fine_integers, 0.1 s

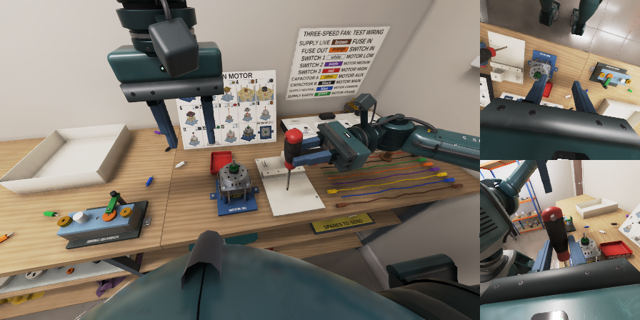R 339 -172 236, 2 99 -16, 100 -2 0, 31. L 329 29 316, 0 -1 -100, -3 100 -1, 50. Base. Head -10 45. Camera 109 -14 472, 70 -12 -71, -17 -99 0
33899,-17239,23632,-13358,-13180,-11436,3139,32868,2858,31566,-429,31409,-83,4961,0,0,0,-1662,7855

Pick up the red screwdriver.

32896,-12665,24185,-12222,-12225,-12063,39,32717,-2151,33010,-431,31401,-83,4961,-15,-12,0,-1645,7851
